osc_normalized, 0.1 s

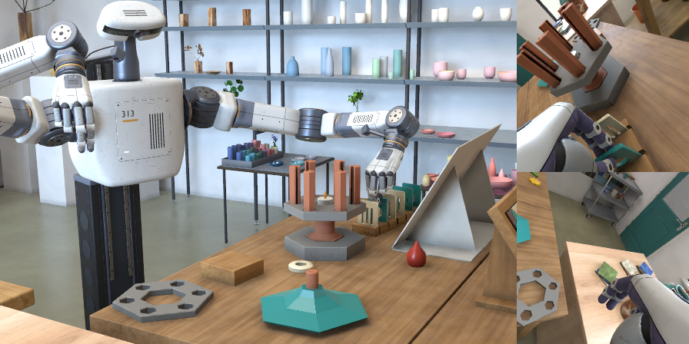R 452 -312 319, 0 0 -100, 93 -36 0, 67, tips 15 6 124, 24 88 125, 7 88 126, -10 41 66, -21 39 59. L 536 464 83, 0 0 -100, -22 98 0, 2, tips 15 -36 124, 24 -52 126, 6 -53 124, -10 -40 63, -21 -39 57. Base. Camera 1775 -895 547, -77 60 -21, 62 79 -2

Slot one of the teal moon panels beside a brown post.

[0.000, 0.000, 0.000, 0.000, 0.000, 0.000, -0.41, 0.000, 0.000, 0.000, 0.000, 0.000, 0.000, 0.000, 0.000, 0.000, 0.000, 0.000, 0.000, 0.000, 0.000, 0.000, 0.000, 0.000, 0.000, 0.000, 0.000, 0.000, 1.00, 0.000, 0.000, 0.000, 0.000, 0.000, 0.000, 0.000, 0.000, 0.000, 0.000, 0.000, -0.008, 0.003, 0.002, -0.007, 0.000, 0.000, 0.000]
